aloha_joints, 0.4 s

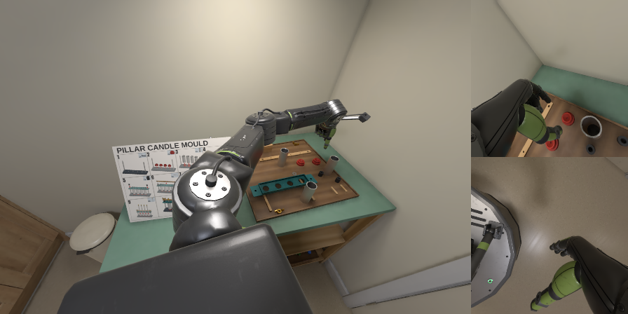R joints 20 28 -109 31 105 -21 23, 125 -333 436, -71 23 -67, 61 -28 -74, 96, tips 15 -12 123, 21 106 124, 4 106 125, -13 107 122, -28 104 102. L joints 76 53 -70 54 54 -64 58, 637 531 976, 9 -11 -99, -64 -77 3, 32, tips 15 -14 125, 15 -79 125, 6 -43 74, -10 -40 66, -21 -39 59. Torso joints 449. Base. Head 73 42. Camera 51 80 1425, 22 71 -67, 96 -29 0
[1.333, 0.917, -1.224, 0.938, 0.939, -1.124, 1.008, 0.33, 0.015, -0.014, 0.125, 0.015, -0.079, 0.125, 0.006, -0.043, 0.074, -0.010, -0.040, 0.066, -0.021, -0.039, 0.059, 0.351, 0.492, -1.908, 0.548, 1.831, -0.374, 0.410, 1.00, 0.015, -0.012, 0.123, 0.021, 0.106, 0.124, 0.004, 0.106, 0.125, -0.013, 0.107, 0.122, -0.028, 0.104, 0.102, 0.449, 0.000, 0.000, 0.000, 1.273, 0.730]

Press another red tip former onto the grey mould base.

[1.330, 0.933, -1.222, 0.964, 0.939, -1.129, 1.017, 0.33, 0.015, -0.014, 0.125, 0.016, -0.079, 0.125, 0.006, -0.044, 0.073, -0.010, -0.040, 0.066, -0.021, -0.039, 0.059, 0.350, 0.497, -1.914, 0.558, 1.825, -0.364, 0.420, 1.00, 0.015, -0.012, 0.123, 0.021, 0.106, 0.124, 0.004, 0.106, 0.125, -0.013, 0.107, 0.122, -0.028, 0.104, 0.102, 0.449, 0.029, -0.002, 0.016, 1.272, 0.730]
